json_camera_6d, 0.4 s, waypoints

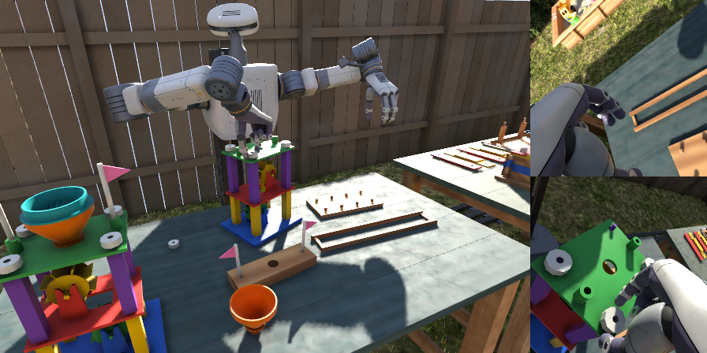R -36 -67 805, 4 92 40, 52 -36 78, 22, tips 15 21 124, 15 73 126, 7 43 74, -10 40 66, -22 39 59. L 364 -191 984, 4 92 39, -39 -35 85, 60, tips 15 -9 124, 24 -84 125, 6 -84 125, -10 -40 66, -22 -40 59. Base. Camera 529, -4 -92 -40
{"right": {"position": [-0.036, -0.067, 0.805], "rotation": [-0.855, -0.172, 0.490, 0.517, -0.359, 0.777], "gripper": 0.022, "thumb": [0.015, 0.021, 0.124], "index": [0.015, 0.073, 0.126], "middle": [0.007, 0.043, 0.074], "ring": [-0.010, 0.040, 0.066], "little": [-0.022, 0.039, 0.059]}, "left": {"position": [0.364, -0.191, 0.984], "rotation": [-0.920, 0.185, -0.347, -0.391, -0.351, 0.851], "gripper": 0.060, "thumb": [0.015, -0.009, 0.124], "index": [0.024, -0.084, 0.125], "middle": [0.006, -0.084, 0.125], "ring": [-0.010, -0.040, 0.066], "little": [-0.022, -0.040, 0.059]}, "base": [0.000, 0.000, 0.000]}

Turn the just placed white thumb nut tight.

{"right": {"position": [-0.036, -0.066, 0.804], "rotation": [-0.872, -0.164, 0.461, 0.487, -0.362, 0.795], "gripper": 0.011, "thumb": [0.015, 0.028, 0.124], "index": [0.015, 0.065, 0.126], "middle": [0.006, 0.043, 0.073], "ring": [-0.010, 0.040, 0.066], "little": [-0.021, 0.039, 0.059]}, "left": {"position": [0.365, -0.191, 0.984], "rotation": [-0.919, 0.183, -0.348, -0.392, -0.350, 0.851], "gripper": 0.060, "thumb": [0.015, -0.009, 0.124], "index": [0.024, -0.085, 0.125], "middle": [0.006, -0.085, 0.125], "ring": [-0.010, -0.040, 0.065], "little": [-0.021, -0.040, 0.059]}, "base": [0.000, 0.000, 0.000]}
